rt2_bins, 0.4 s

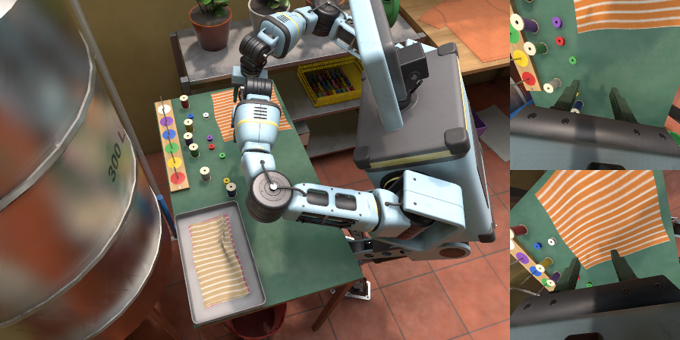R 580 -140 114, 16 2 -99, -96 -23 -16, 57. L 532 31 116, 16 3 -99, -96 -22 -16, 57. Base. Camera 342 715 983, 13 -55 -82, -97 -23 0

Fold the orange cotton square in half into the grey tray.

0 142 87 121 127 141 149 117 127 83 121 126 141 148 117 128 128 128
